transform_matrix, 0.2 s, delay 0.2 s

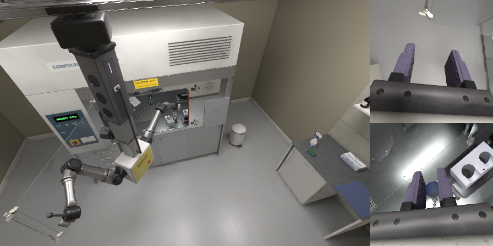R 35 -958 279, 10 -78 -62, -99 -12 0, 21. L 42 647 499, 62 26 -74, 38 -93 0, 50. Base. Camera -854 642 1722, 32 -64 -69, -90 -43 -2
right matrix: 0.076 -0.993 0.096 0.035 -0.610 -0.122 -0.783 -0.958 0.788 0.001 -0.615 0.279; gripper: 0.021
left matrix: 0.684 0.377 0.624 0.042 0.278 -0.926 0.255 0.647 0.674 -0.001 -0.738 0.499; gripper: 0.050
base: 0.000 0.000 0.000

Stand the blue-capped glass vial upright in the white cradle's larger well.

right matrix: -0.052 -0.997 -0.066 -0.003 -0.614 0.083 -0.785 -0.983 0.787 0.000 -0.617 0.274; gripper: 0.017
left matrix: 0.684 0.377 0.625 0.042 0.278 -0.926 0.255 0.647 0.675 -0.001 -0.738 0.499
